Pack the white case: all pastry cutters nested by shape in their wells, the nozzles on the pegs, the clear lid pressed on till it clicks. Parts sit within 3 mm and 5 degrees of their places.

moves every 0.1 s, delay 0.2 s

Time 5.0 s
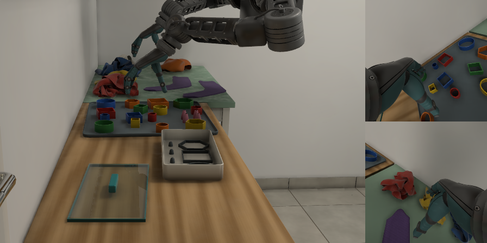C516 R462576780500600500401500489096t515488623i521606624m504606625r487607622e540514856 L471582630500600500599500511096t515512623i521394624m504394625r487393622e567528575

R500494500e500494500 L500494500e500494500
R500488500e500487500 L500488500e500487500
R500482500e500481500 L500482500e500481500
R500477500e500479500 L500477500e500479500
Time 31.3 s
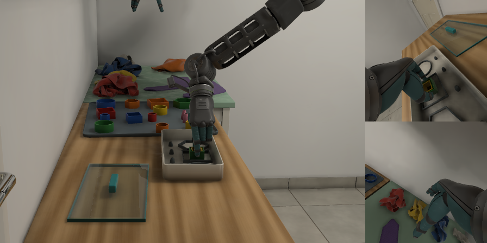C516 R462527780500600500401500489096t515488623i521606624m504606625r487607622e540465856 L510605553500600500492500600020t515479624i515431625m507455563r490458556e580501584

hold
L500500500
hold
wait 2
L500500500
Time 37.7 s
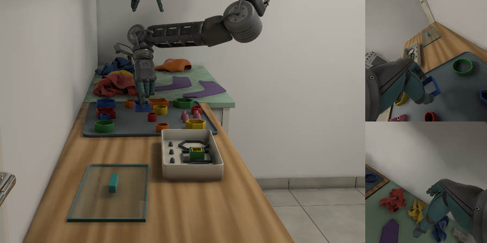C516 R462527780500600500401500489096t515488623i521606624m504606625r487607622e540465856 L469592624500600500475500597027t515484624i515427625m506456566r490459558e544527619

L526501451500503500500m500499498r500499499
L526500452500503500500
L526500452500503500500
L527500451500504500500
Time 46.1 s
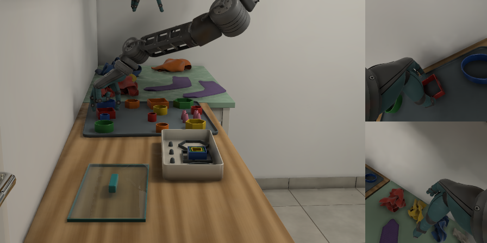C516 R462527780500600500401500489096t515488623i521606624m504606625r487607622e540465856 L434604651500600500595500531042t515492624i515413626m506457574r490460566e535523621

Lt500496500i500504500
Lt500497500i500504500
Lt500501500i500501500
Lt500493499i500507499m500500499r500500499
Lt501486498i501514498m500500497r500500497
Lt501481498i501518498
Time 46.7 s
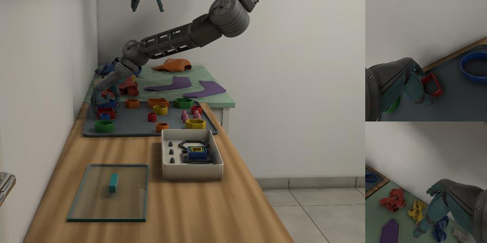C516 R462527780500600500401500489096t515488623i521606624m504606625r487607622e540465856 L434606651500600500595500531037t515489625i515418626m506457574r490460566e534523622

Lm500500497r500500497
Lt501480497i502520497m500500497r500500497
L500498500i502520497m500500497
L500489500m500500497r500500497
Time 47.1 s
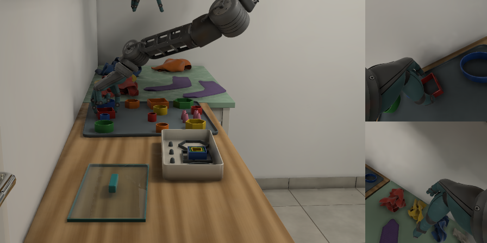C516 R462527780500600500401500489096t515488623i521606624m504606625r487607622e540465856 L434606651500600500595500531034t515487624i515419625m506456571r490460563e534523622

L502478498m500500497
L508470488500495500500m500500497r500499497
L516469477500490499500e515493472
L525479466500485499500m500500497r500499498e521494470
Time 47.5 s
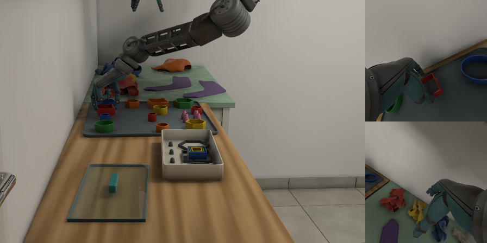C516 R462527780500600500401500489096t515488623i521606624m504606625r487607622e540465856 L434601651500600500595500531034t515486624i515419625m506456567r490459559e535523620

L530491459500484500500e526495472
L533500456500483500500m500499498r500499499e529496475
L533501455500483500500e528494476
L533501455500483499500
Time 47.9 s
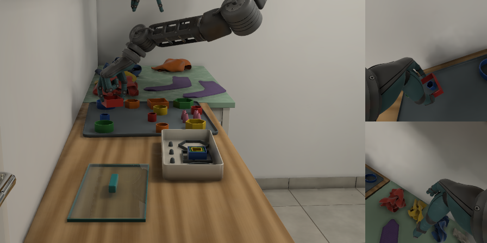C516 R462527780500600500401500489096t515488623i521606624m504606625r487607622e540465856 L443592639500600500588500547034t515486624i515419625m506456564r490458557e544521609

L533500455500483499500
L533500455500483499500
L533500455500483500500
L533501455500484500500
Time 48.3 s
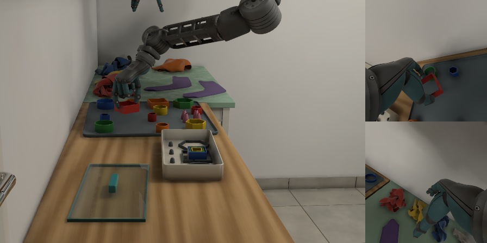C516 R462527780500600500401500489096t515488623i521606624m504606625r487607622e540465856 L459592619500600500572500569034t515486624i515419625m506455563r490458556e558517598

L533501454500484500500e521483481
L532500455500483499500e519481482
L532500455500483499500e518481483
L533500455500483500500
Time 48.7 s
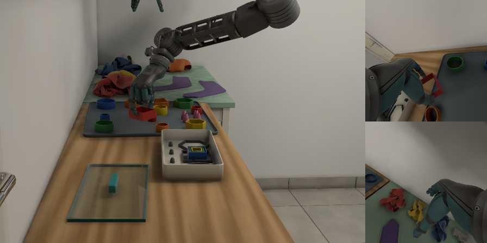C516 R462527780500600500401500489096t515488623i521606624m504606625r487607622e540465856 L471593603500600500557500582034t515486624i515419625m506455563r490457556e566512592

L534500454500483500500
L533500454499483500500
L532500455499484499500
L533501455500483499500
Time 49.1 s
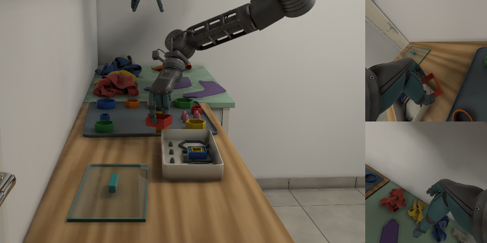C516 R462527780500600500401500489096t515488623i521606624m504606625r487607622e540465856 L487592583500600501533500595034t515486624i515419625m506455563r490457556e576502585

L533500454500483500500
L533501455500483500500
L531502457500484499500e505480491
L524505467500487499500
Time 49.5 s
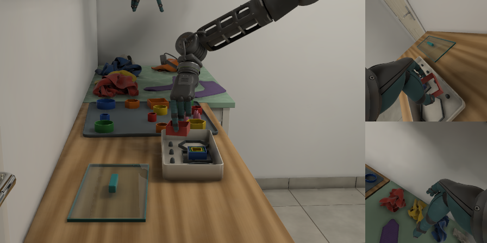C516 R462527780500600500401500489096t515488623i521606624m504606625r487607622e540465856 L499593567500600500512500599034t515486624i515419625m506455563r490457556e580496581

L515506478499491500500
L508506491
L503502497500499500500
L500500500
